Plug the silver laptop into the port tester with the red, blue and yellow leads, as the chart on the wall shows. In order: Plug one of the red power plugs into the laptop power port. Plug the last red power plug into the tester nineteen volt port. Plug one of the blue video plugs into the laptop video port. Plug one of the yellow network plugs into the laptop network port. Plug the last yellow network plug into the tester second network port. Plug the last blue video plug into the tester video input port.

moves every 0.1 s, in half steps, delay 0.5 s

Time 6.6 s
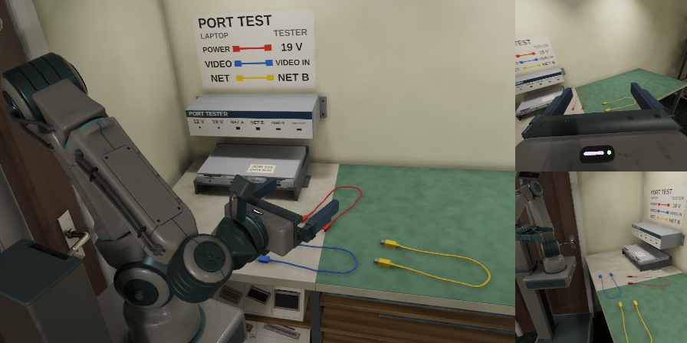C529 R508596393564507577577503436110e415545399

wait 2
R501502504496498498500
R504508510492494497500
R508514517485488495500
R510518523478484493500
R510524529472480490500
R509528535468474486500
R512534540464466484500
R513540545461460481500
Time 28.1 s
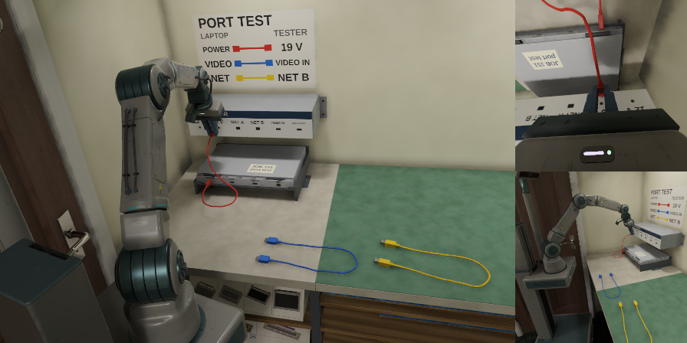C529 R449645573509593535404499526010e430569468

R506500516
R505500517503500500500
R506502519
R506502522504500499500
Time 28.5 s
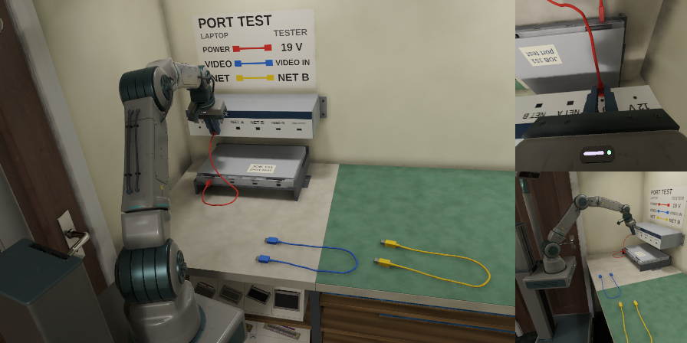C529 R451645576509593536404499526010e431571470

R507502523
R506502519504500499500
hold
hold
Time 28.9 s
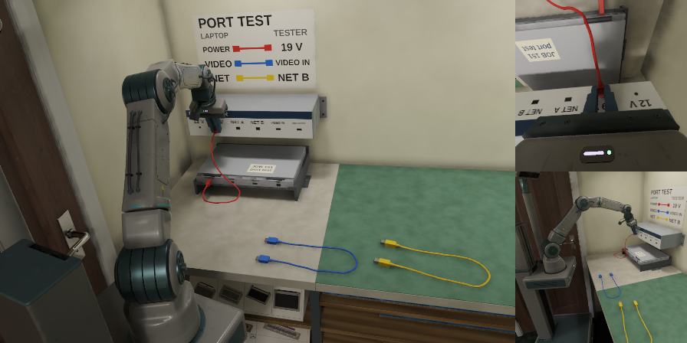C529 R451645580509592537404499526010e432574473

hold
R504502510
R503502506
R500500500503500500500e490494495
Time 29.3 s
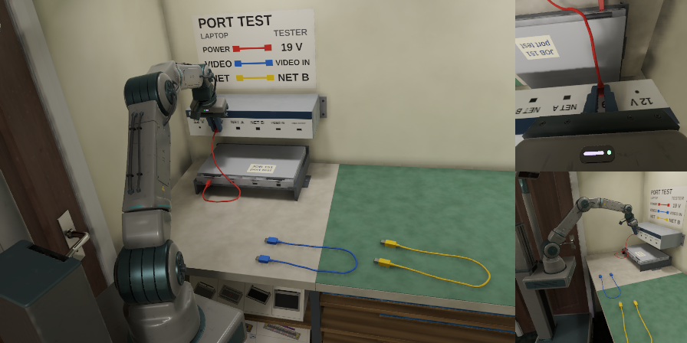C529 R452645581510592537404499526010e432575474

R499500496500500500500
R500500494
hold
hold
R502500496497500500525
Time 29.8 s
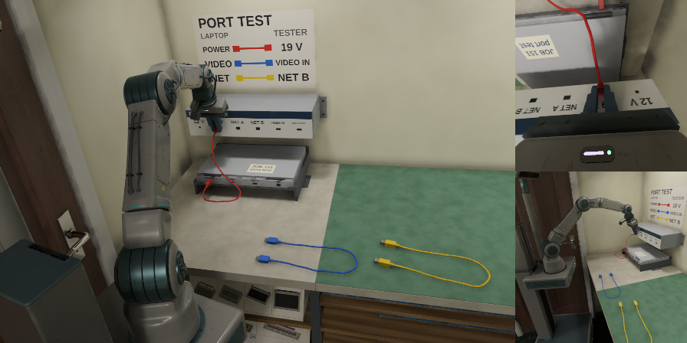C529 R452645581509592538404499526010e431574473

hold
hold
hold
hold
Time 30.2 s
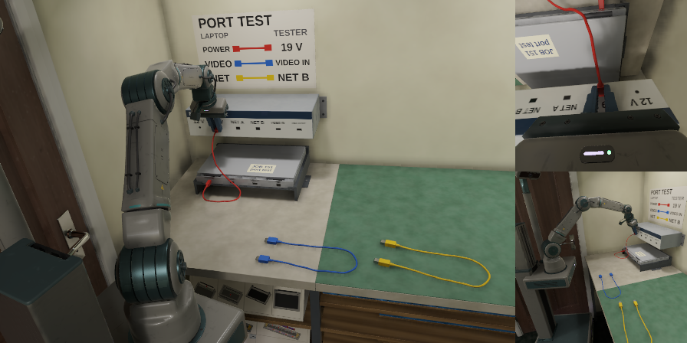C529 R452645581510592539404499526010e431574473

hold
R497490494
R496478487
R494458473
R500448457500498500500
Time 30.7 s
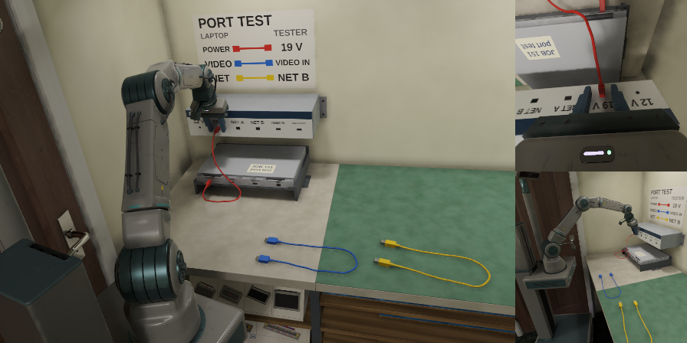C529 R452645580510592537404499526035e431574473

R515460430500490500500
R532486407499478501500
R547512394497462500500
R551526392496450501500
R553534394496446501500
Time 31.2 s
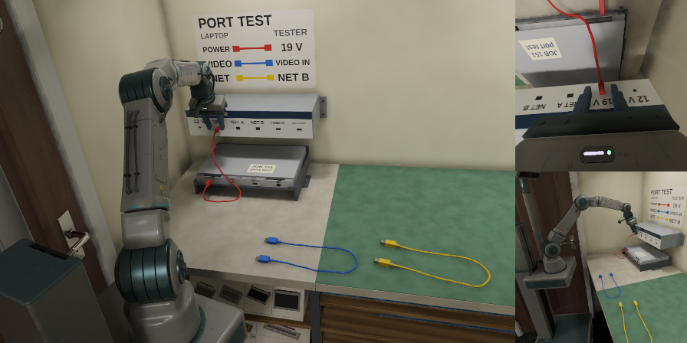C529 R451641577510592537404499526035e430571470

R553534394497444500500
R551534392496442498500
R553534391496442498500
R554536392496444498500
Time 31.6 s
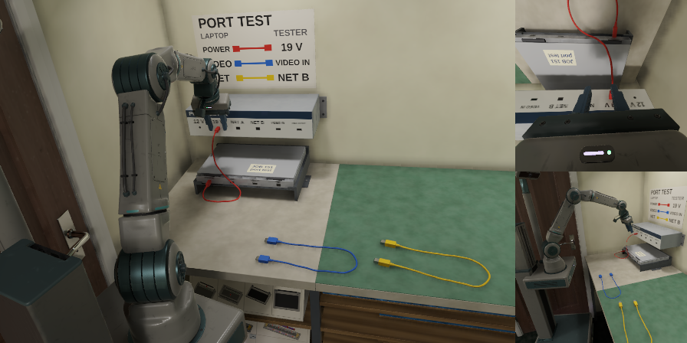C529 R458638557502593538400500506035e438557451

R554536390496444498500
R553534391496442498500
R553534391497442497500
R556536391497444497500
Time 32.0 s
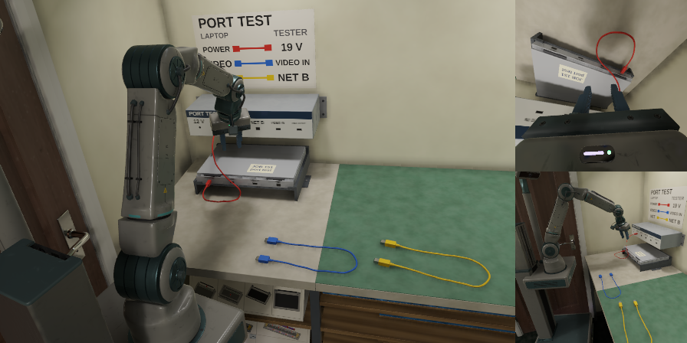C529 R467644538490593534404500472035e446553442

R554540392497444497500
R549556405497446497500
R541574420497452497500
R525582450497466497500e538522528
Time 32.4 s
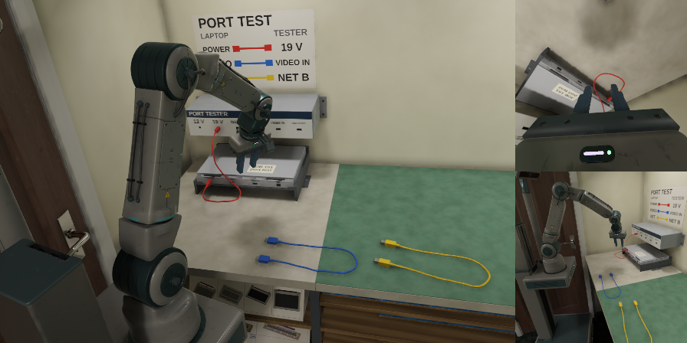C529 R478651515478594526423500436035e453551434

R511578477499480499500
R502558493
R500538497500498497500
R501516499
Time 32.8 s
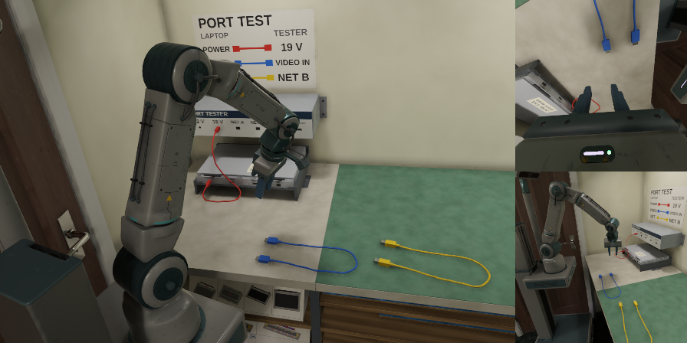C529 R489660493472595515453500411035e459552431

hold
R501500501500500500500
hold
R500502500500500500505
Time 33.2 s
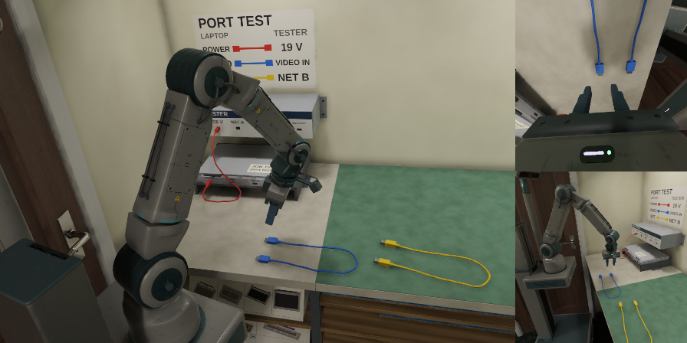C529 R492676486471595509469499405035e468557437

R499512501
R499526501500502500500
R499546501500504500500
R499560501500504500500
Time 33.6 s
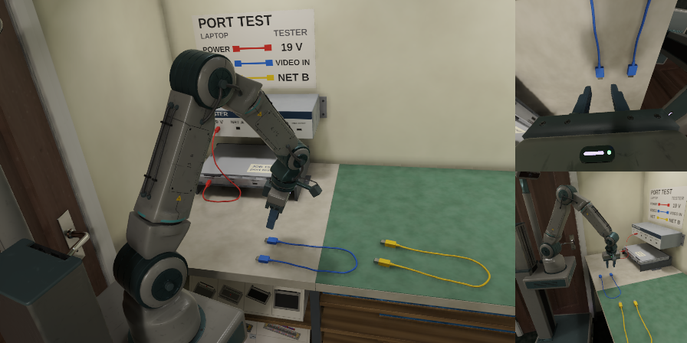C529 R492678486472596509470500405035e468557437

R499562501
R499552501500502500500
R500536500
R500522500
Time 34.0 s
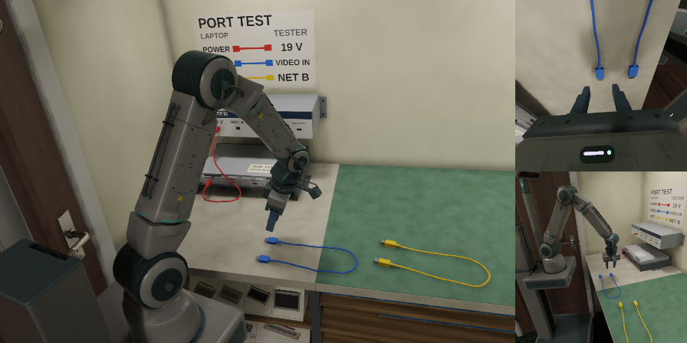C529 R492681487472596509469500405040e470559440

R500510500
R500504500
hold
hold
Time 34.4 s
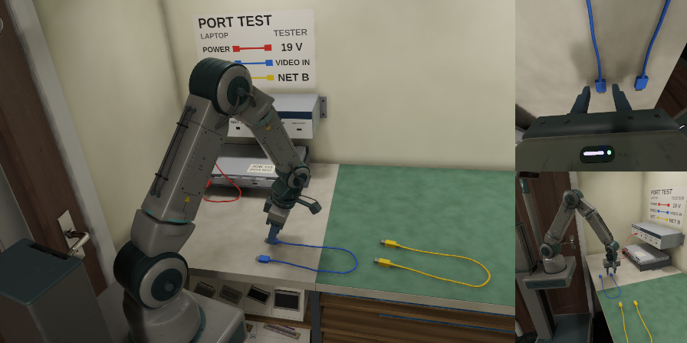C529 R492693487472595509467500406040e476565444

R501504499500500500460
hold
hold
hold
R500496500
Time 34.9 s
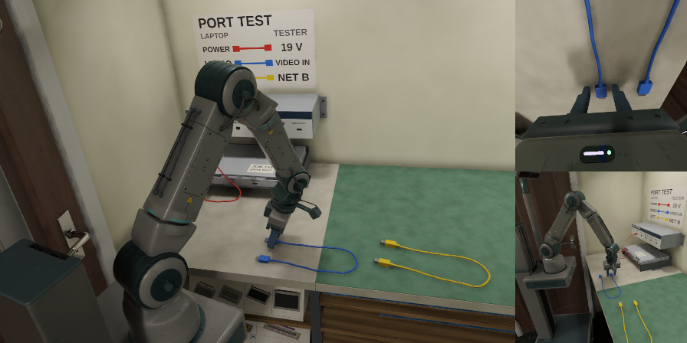C529 R492695487472595510467500406040e477565445

R500484500
R499460501500506500500
R497434505500518500500
R493422517500534500500
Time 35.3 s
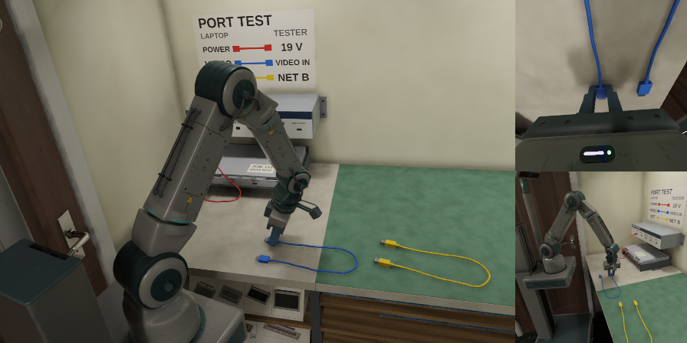C529 R492695487472595510467500406020e477565444

R487428533499548501500
R480444550499558501500
R474462564500562500500
R469476571500564500500
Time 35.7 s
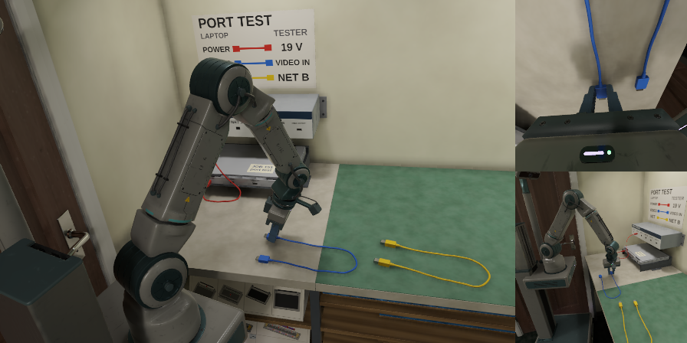C529 R492687487473596511462500408020e473561441

R469484573500564500500
R469488573500564500500
R469488573500564500500e452500530
R468488572500564500500e447504534
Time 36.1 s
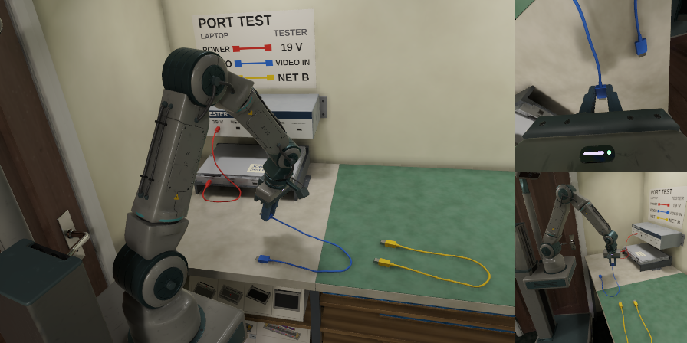C529 R488675497479596520430499429020e462555438

R469490573500564500500e444506537
R475498571501562499500e445514544
R479510570501558499500e446522554
R487530563500548500500e458532561
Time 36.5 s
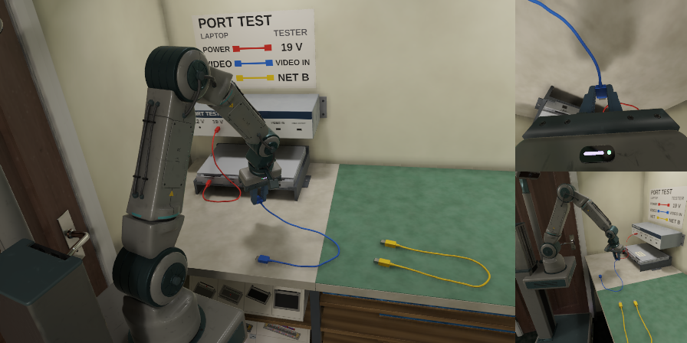C529 R482672512490596527405499468020e453555443

R497548556500532500500e477540564
R505550541500518500500
R504540526
R504522513
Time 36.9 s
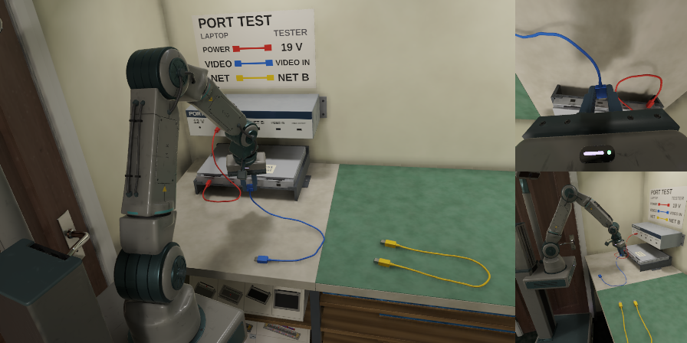C529 R476672527503596529401500511020e442557452

R503510506
hold
hold
hold
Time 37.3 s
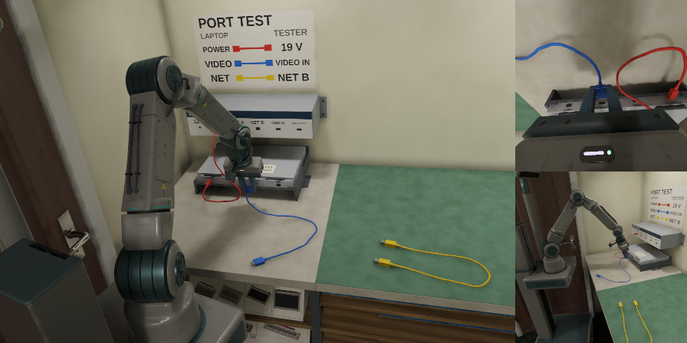C529 R476681536508596528404500527020e439565463

R505500506503500500500
R509500516
R510500520
R508500517
R505500514501502499500
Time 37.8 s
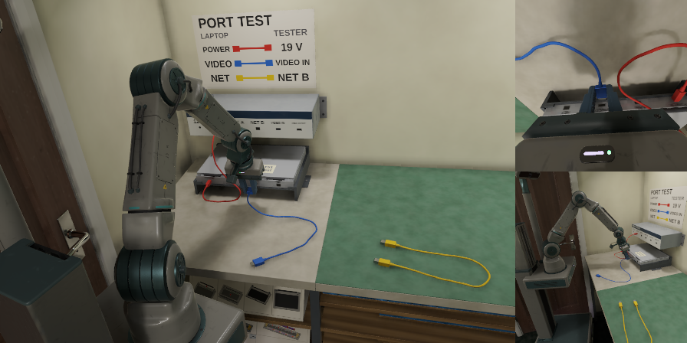C529 R476682537508596528404500527020e440566464

R505500514
R505500517503500500500
R506500519504500499500
R507500520
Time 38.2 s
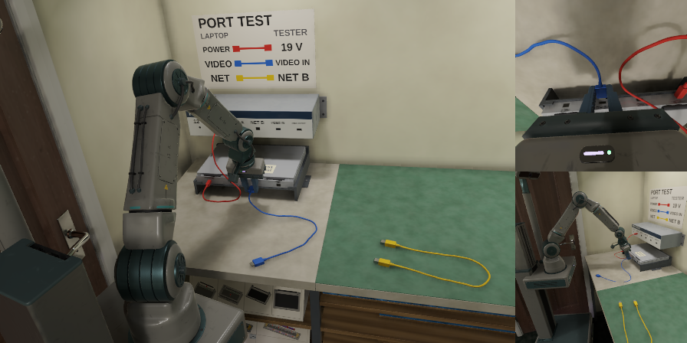C529 R478683540507595529404499526020e441568466

R507502523506500497500
R506500522
R506500519
hold
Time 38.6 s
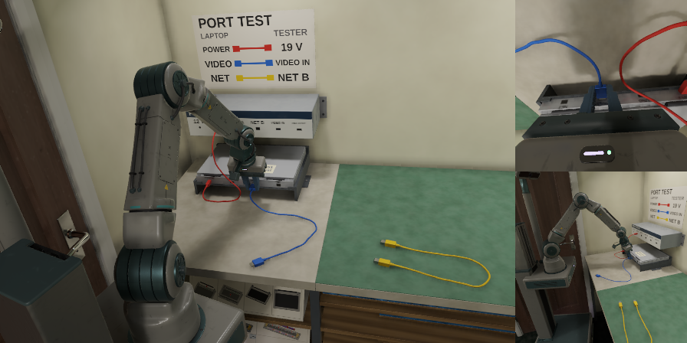C529 R479682542508595530404499527020e441569467

hold
R502500509
R501500504501500499500
R501500499
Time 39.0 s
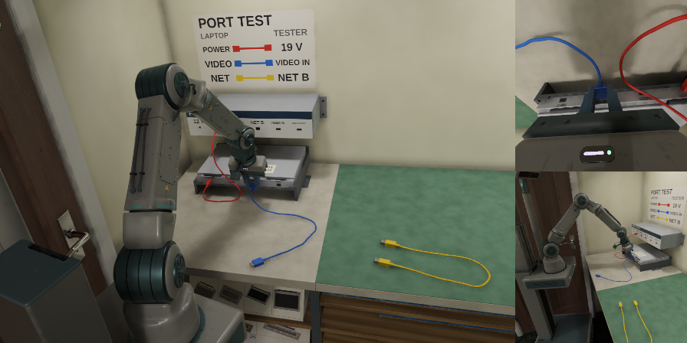C529 R479683544508595531404499527019e441569468

R500500494500500500500
hold
hold
R500500494499500501516
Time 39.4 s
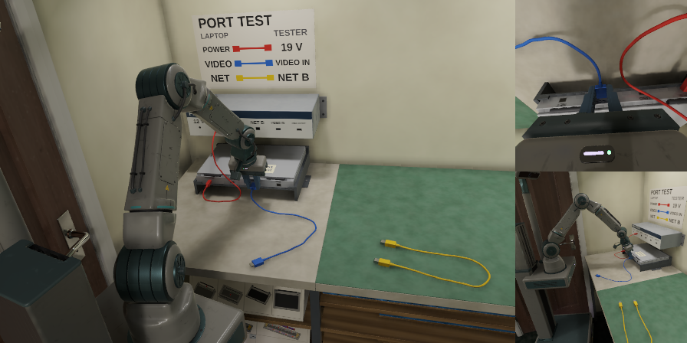C529 R479683544508595531404500527019e441569468

hold
hold
hold
hold
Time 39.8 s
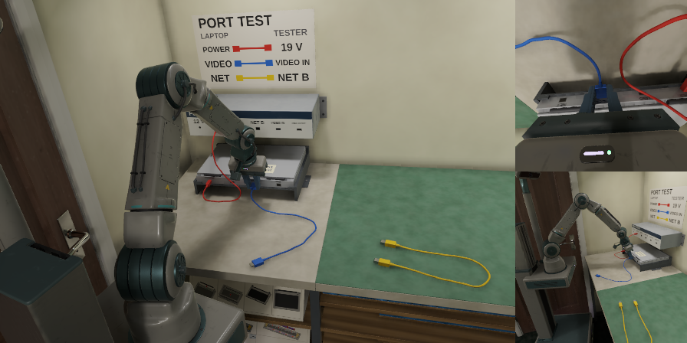C529 R479683544508595531404500527019e442569468

hold
R499492496
R498478489
R497458473
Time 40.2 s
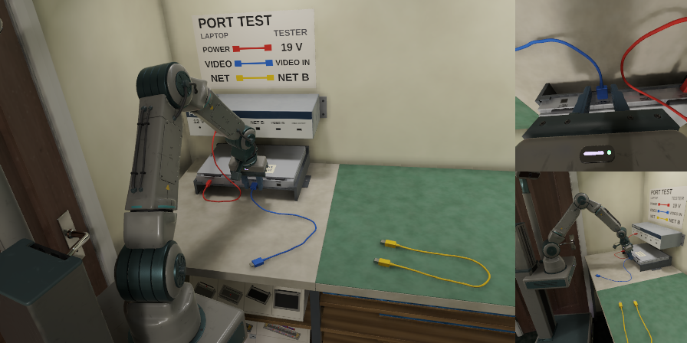C529 R479683543508595531404499527035e442569467

R505444461500498500500
R534450445500490500500
R569470433500478500500
R593492430499466499500e573486459
R601502433500456500500e583498466
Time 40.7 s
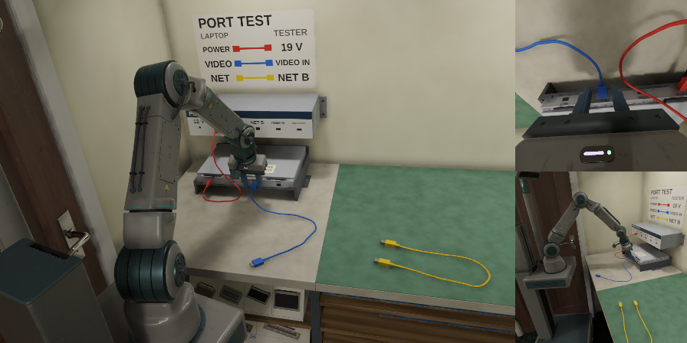C529 R479678540508595531404499527035e441566464

R600508435499450501500
R604508433499448501500
R603508432500448500500
R603508432500448500500
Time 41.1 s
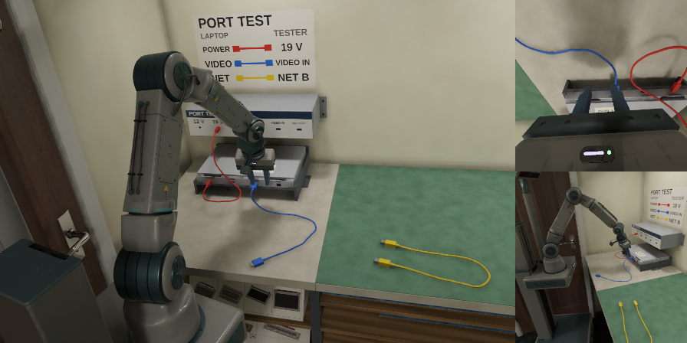C529 R491671528504595532401500513035e450559453

R603508432499448499500
R603510432499448499500
R603510432500448500500
R603508432500450500500
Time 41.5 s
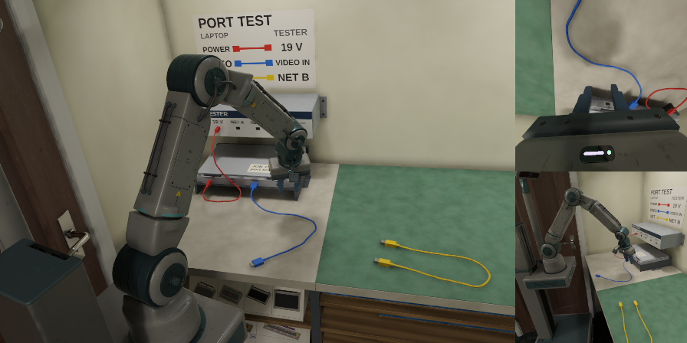C529 R512673514492595530403499477035e468562447

R604508431501450499500e570550485
R602508431500450497500
R602510431499452499500
R600510435499458499500
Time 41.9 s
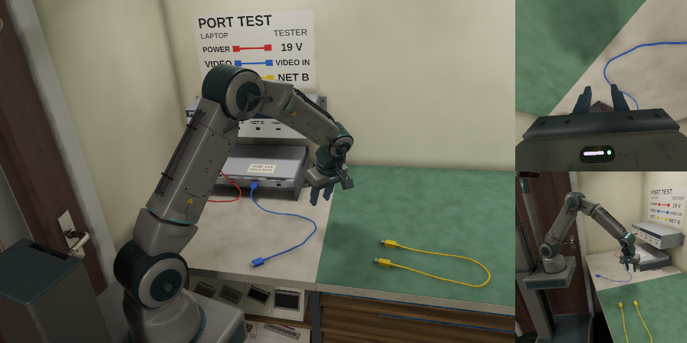C529 R533675500482595525418499443035e484569443

R588508443500470500500
R571506453500482500500
R549504467
R531504480
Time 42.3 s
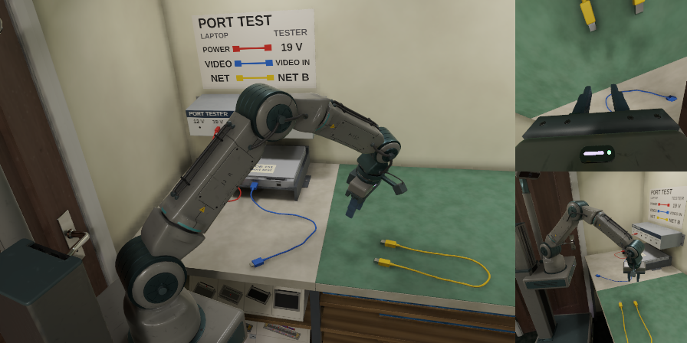C529 R554676485475595517443499418035e499580440

R515500492
hold
hold
R500500500
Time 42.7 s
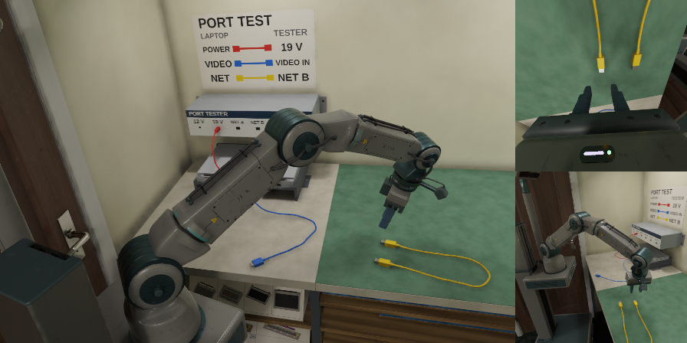C529 R569678475472595513457499410035e509592436

R500502500
R501512499
R500526497
R500548497
R500562497
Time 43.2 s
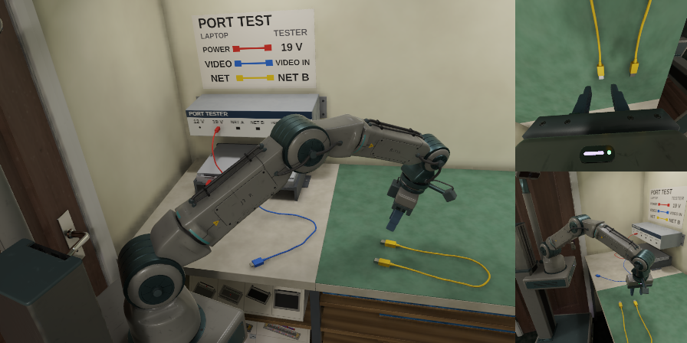C529 R571678474472595513456499410035e510593436

R500562497
R501552499
R500536500
R500522500
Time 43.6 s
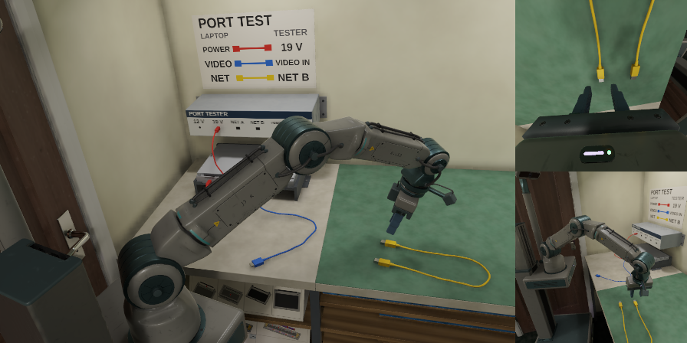C529 R571683473472595513456499410035e511595436

R499510501
hold
hold
R500504500500500500464
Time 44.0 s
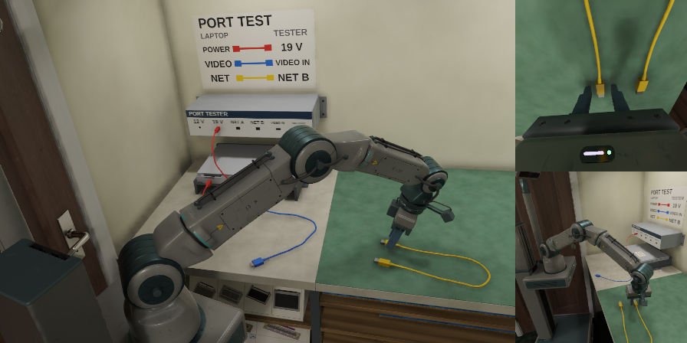C529 R571694473472595513456499410035e514600436

hold
hold
hold
R499500501
R499488501
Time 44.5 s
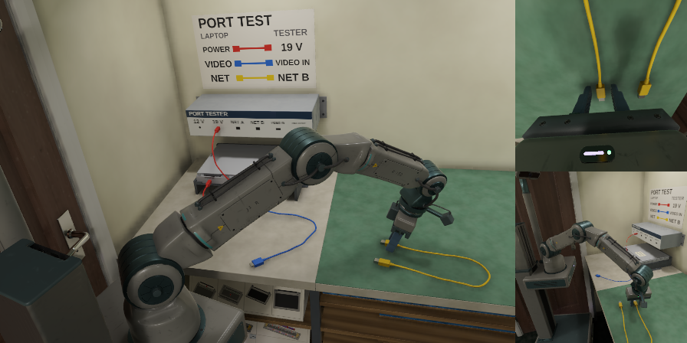C529 R571695473473595513456500410035e514601436

R499466501
R497438503500504500500
R481424512500514500500
R456420529500526500500e450424507
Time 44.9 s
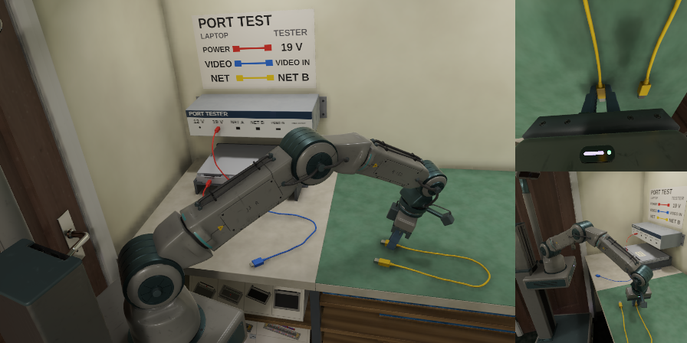C529 R571695473473595513456500410015e514601436

R428434546500538500500e433412515
R408460559499548501500
R399482564499552501500
R396490567500552500500
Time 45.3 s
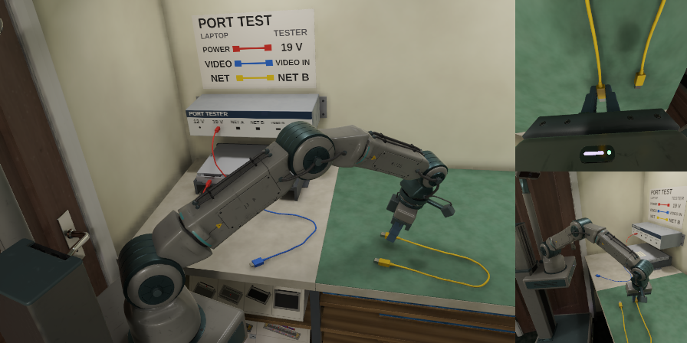C529 R570684474473595514452500412015e511594435

R396490567500552500500
R396490567501552501500
R397490565501552501500
R397490565499552501500
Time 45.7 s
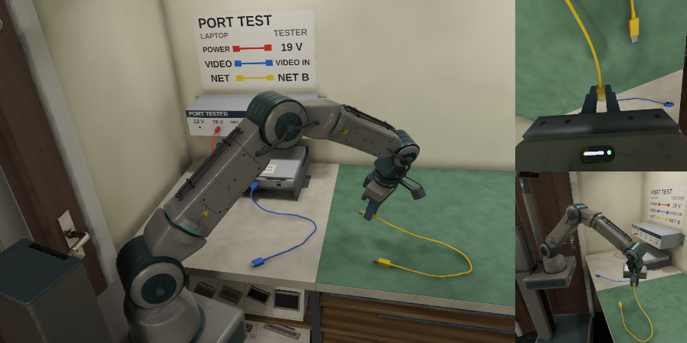C529 R553675485479595521427499431015e496577439

R397490565499552501500
R397490565500552500500
R397490562500552500500e409476528
R397490562500552500500
